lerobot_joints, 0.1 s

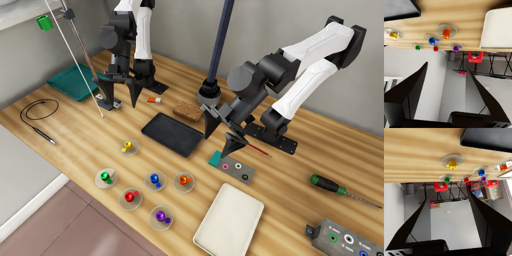R joints 27 -33 136 29 91 1, 309 -174 134, 67 32 -67, -44 90 0, 75. L joints 26 -38 136 32 91 0, 300 184 148, 69 -32 -65, 43 90 1, 75. Camera 618 311 634, -53 -35 -77, -54 84 -1
{"right_j1.pos": 27.4, "right_j2.pos": -33.3, "right_j3.pos": 135.9, "right_j4.pos": 29.5, "right_j5.pos": 91.3, "right_j6.pos": 0.8, "right_grip.pos": 100, "left_j1.pos": 26.4, "left_j2.pos": -37.7, "left_j3.pos": 135.6, "left_j4.pos": 32.5, "left_j5.pos": 91.0, "left_j6.pos": 0.5, "left_grip.pos": 100}

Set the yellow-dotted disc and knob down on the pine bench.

{"right_j1.pos": 26.6, "right_j2.pos": -36.8, "right_j3.pos": 136.1, "right_j4.pos": 32.0, "right_j5.pos": 91.1, "right_j6.pos": 0.7, "right_grip.pos": 99, "left_j1.pos": 26.4, "left_j2.pos": -37.7, "left_j3.pos": 135.6, "left_j4.pos": 32.5, "left_j5.pos": 91.0, "left_j6.pos": 0.5, "left_grip.pos": 100}
